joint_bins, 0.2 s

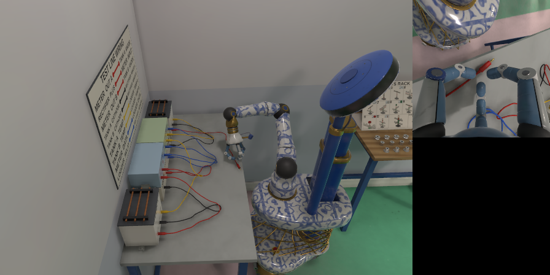R joints -80 -65 -66 116 -26 93 -19, 308 -73 34, -14 50 -86, 71 66 26, 23, tips 0 -20 133, 17 10 132, -17 9 133. Torso joints 288. Base. Camera 459 1096 1134, 1 -78 -63, -100 1 -3

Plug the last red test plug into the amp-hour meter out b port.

129 126 125 137 126 120 129 41 128 128 128 128 128 128 128 128 128 128 128 128 128
